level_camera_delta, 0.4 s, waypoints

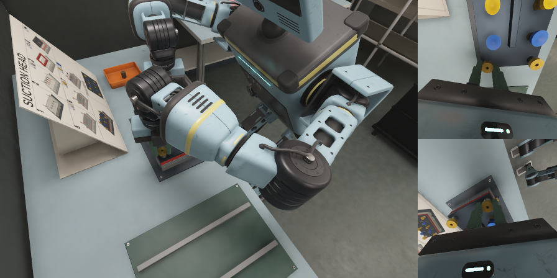R -106 502 557, 1 100 1, 97 -1 24, 23. L -97 502 343, 0 100 -1, 98 0 22, 23. Base. Camera 589, 5 79 61, 100 -6 0

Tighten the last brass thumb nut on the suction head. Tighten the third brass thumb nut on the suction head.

R500500500499500501517 L500500500500502500517 B500500500
